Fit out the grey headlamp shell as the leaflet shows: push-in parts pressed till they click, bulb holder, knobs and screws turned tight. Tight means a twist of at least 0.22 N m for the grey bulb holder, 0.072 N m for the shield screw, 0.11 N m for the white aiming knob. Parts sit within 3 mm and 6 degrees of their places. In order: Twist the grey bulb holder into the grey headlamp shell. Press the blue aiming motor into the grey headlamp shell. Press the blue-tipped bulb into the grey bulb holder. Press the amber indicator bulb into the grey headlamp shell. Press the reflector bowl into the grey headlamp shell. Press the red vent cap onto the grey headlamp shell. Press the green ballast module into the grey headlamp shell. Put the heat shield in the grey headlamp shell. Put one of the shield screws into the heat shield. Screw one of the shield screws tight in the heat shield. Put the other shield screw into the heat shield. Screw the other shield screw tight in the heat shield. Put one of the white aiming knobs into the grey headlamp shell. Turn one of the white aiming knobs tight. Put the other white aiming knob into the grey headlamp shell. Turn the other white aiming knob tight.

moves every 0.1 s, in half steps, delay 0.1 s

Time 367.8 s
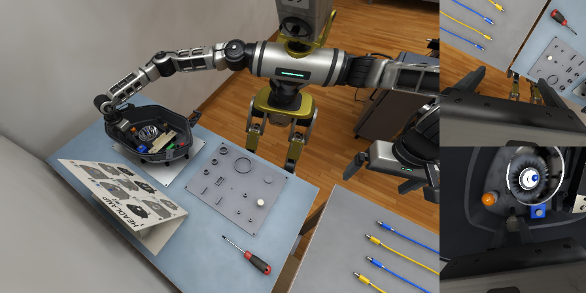C555 R383690395500600500585500448028e438625441 L587624300500600500405500533110e647586338

hold
hold
hold
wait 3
Re503514501
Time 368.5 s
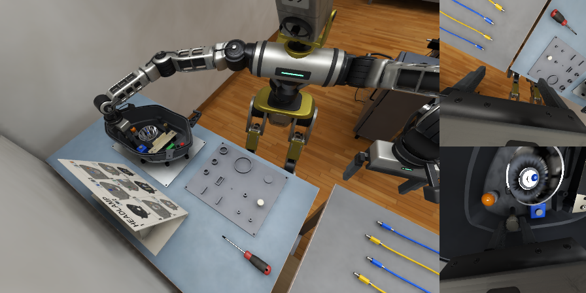C555 R383690395500600500585500447030e438625441 L587624300500600500405500533110e647586338

hold
Re503514501
hold
Re501518497
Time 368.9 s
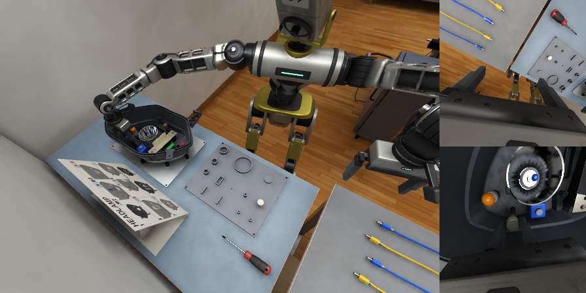C555 R383690395500600500585500447030e438628441 L587624300500600500405500533110e647586338

hold
Re503520497
Re502522495
R500496500
